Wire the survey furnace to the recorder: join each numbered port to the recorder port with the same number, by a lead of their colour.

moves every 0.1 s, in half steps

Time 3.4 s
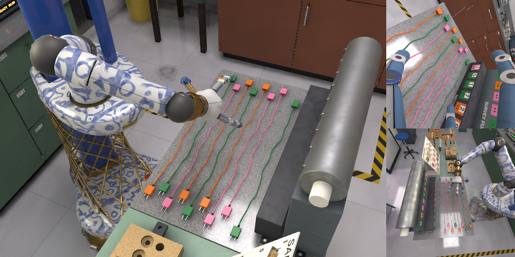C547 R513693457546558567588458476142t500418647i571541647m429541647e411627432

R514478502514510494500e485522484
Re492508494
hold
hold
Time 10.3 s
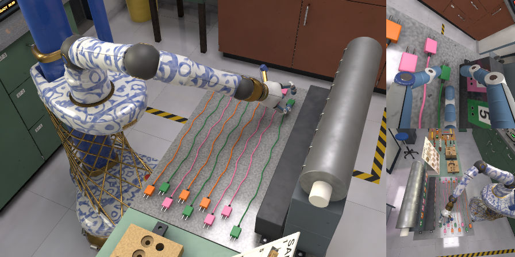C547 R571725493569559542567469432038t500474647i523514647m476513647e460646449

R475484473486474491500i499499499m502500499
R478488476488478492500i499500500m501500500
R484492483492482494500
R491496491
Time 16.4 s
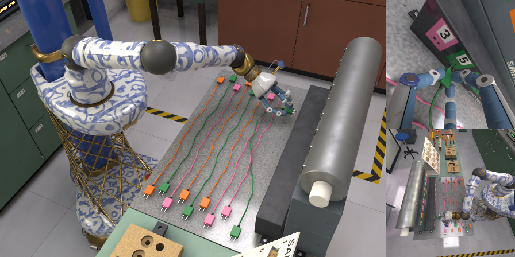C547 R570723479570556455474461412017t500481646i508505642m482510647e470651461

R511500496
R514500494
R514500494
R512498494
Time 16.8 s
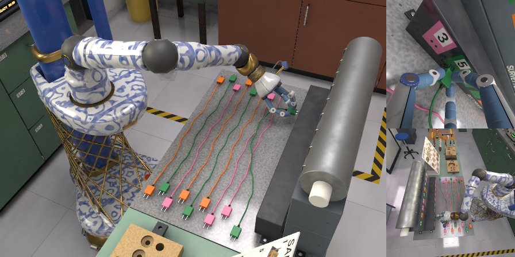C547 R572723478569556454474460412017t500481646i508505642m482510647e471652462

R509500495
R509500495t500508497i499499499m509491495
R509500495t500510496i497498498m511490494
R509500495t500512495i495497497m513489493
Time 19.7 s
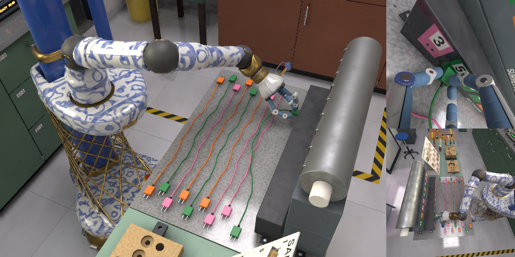C547 R574723477569556454475460412019t500476645i503503637m480514645e472652463

R465486517500502500500t500500501i511506505m499499501e493488492
R448470520500510500500t500500501i514508507m498499501
R434458513500522500500t500499501i514508507
R429464473501536503500t500499501i510505505
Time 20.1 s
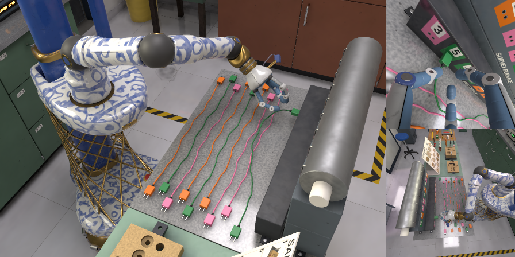C547 R562716480564556448465460415030t500476646i517510644m479513646e469647462

R434478424501546503500i506503503e485482486
R437490395501552503500e483494476
R440496385499554502500i502501501e483500474
R442496386499554502500e483502474
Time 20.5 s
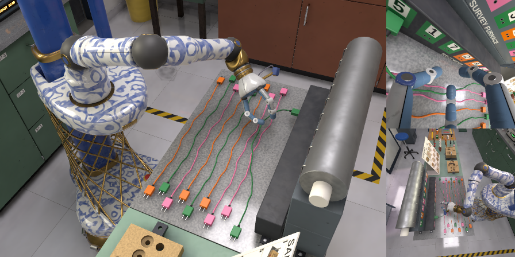C547 R548714458541557429438460432034t500475647i521512646m479513646e465644457

R442496381500554500500
R441498383502554501500
R442498381501554503500
R443496384499554502500e485516475
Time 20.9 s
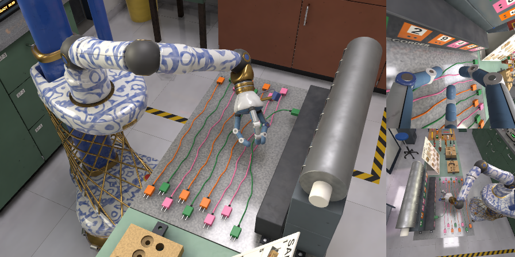C547 R535714433511558420417460460034t500475647i522513647m479513646e461644452

R443496384499554502500e486522473
R443498384501552503500
R446500390500548500500
R456516408500540500500
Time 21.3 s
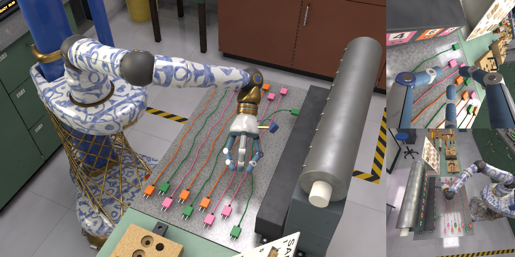C547 R522714409481559422409460492034t500475647i522513647m479513646e459649447

R468530432500530500500
R481538456499520502500
R492536476499510502500
R496524489498504499500
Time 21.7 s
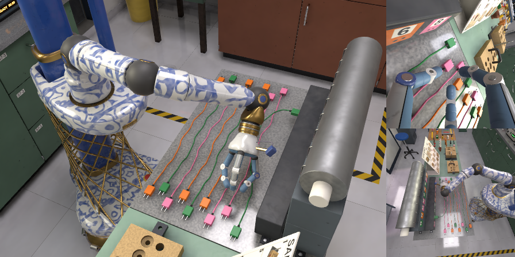C547 R518721401470559425409459504034t500475647i522513647m479513646e460656446

hold
hold
hold
R491510482499500502500
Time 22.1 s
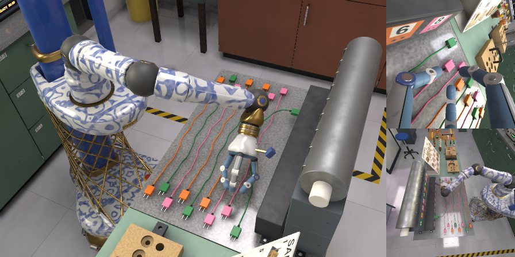C547 R518722400471559424409460504034t500475647i522513647m479513646e460657446

R480520464496500503500
R475528455
R478532458496500500500
R486530469
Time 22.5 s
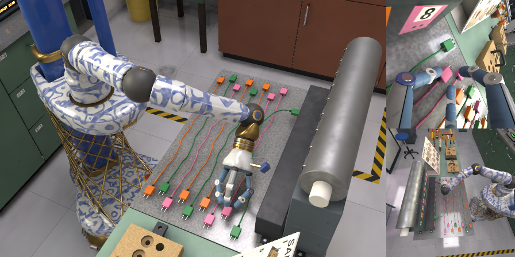C547 R513728392470556423409459506034t500475647i522513647m479513646e458660443

R492526480e494522490
R495516493
hold
Rt500499500m498499501
Rt500502500i497498500m500498501
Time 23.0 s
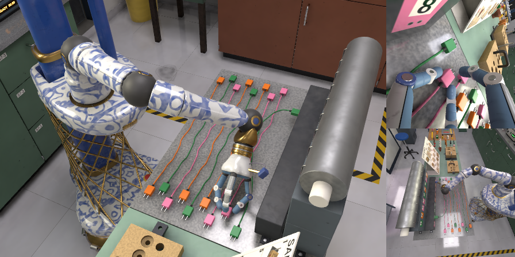C547 R513731390470556423409459506033t500476646i522513647m479513646e457662441

R500502500t500508500i493496500m506495500
Rt500507500i495497500m505496500
Rt500505498i493496497m507495497
Rt500512495i485491492m515489492
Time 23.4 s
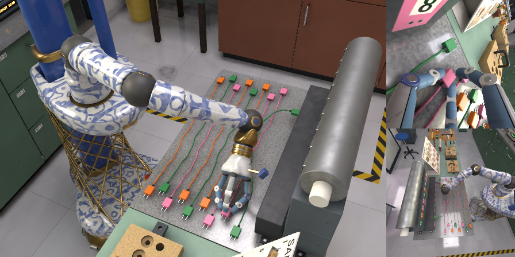C547 R513731390470556423409459506023t500481647i516509646m483512647e457663441

Rt500518491i479488487m522485486
Ri483490490m521485487
Ri492495495
Rt500514494i497498499m514485491
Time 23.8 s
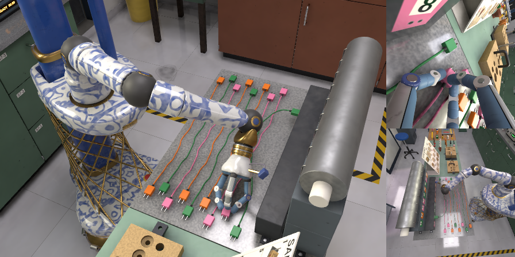C547 R513731390470556423409459506009t500483646i502501639m488514645e457663441

Rt500511495i500500501m511487493
hold
R500496500i499500500
R500478504500498500500
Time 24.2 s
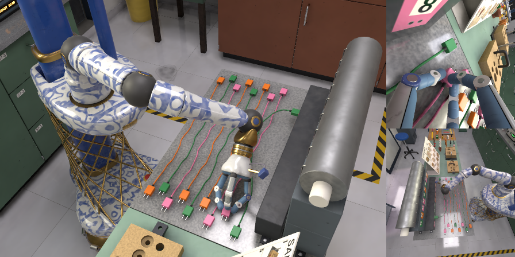C547 R513731390470556423409459506010t500482646i503501640m488514646e457662441

R499456511500494500500
R493434523500478500500
R488424534501462498500
R491438538501452498500i497499498m512486492
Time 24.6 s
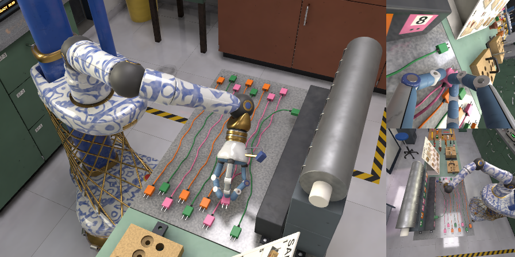C547 R512718394483556419409459491010t500482646i503501640m488514646e450649439

R502462538501448498500t500513493i495498496m514485490e434434481
R514484536500446500500t500515492i493497495m516483488e443456484
R522494533501444498500t500516492i492496494m517483487e449466487
R525500532501444498500i493497495e451474487
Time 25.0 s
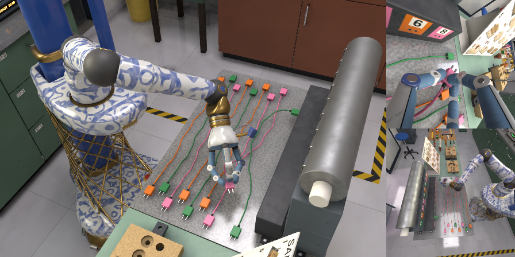C547 R515713402516556418419460457009t500483646i502501639m488514646e438638436

R526502533501444498500e451480486
R529502532501444498500e451484486
R529504532503444499500e451490486
R527504531504444497500
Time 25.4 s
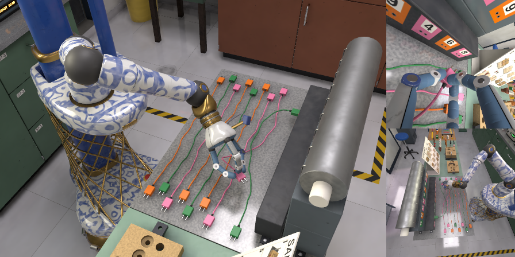C547 R522714409547556431442461429009t500483646i502501639m488514646e428634433

R528504529502444496500
R532506526502446496500
R534514521501448498500
R533526509501456498500
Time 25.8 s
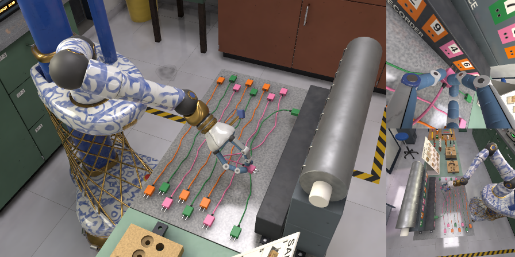C547 R530716416570555455473462412009t500483646i502501639m488514646e420635430

R529536499501468498500
R528534491501480498500
R526524488501490498500
R515512492t500513494i496499499m514484490
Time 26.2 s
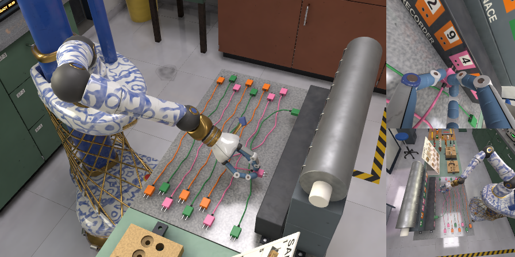C547 R536722415577555467487462408009t500483646i502501639m488514646e421643427

Rt500510495i499501500m511486492
hold
Ri499501500
Rt500511495
